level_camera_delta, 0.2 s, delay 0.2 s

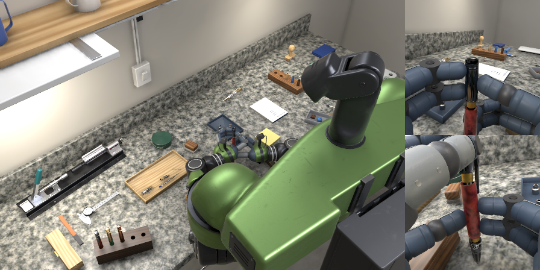R 106 1146 1134, -88 6 48, 48 10 87, 9, tips 0 -13 129, 12 13 130, -12 13 130. L 117 1086 1144, 34 -10 93, 94 0 -35, 8, tips 0 12 129, 12 -14 130, -12 -12 131. Base. Camera 1206, 0 70 72, 100 1 0

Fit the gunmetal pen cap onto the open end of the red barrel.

R500500500500500500491t500505497i500496498m500497499 L500502500500500500492t500497498i500502499m500504498 B500500500
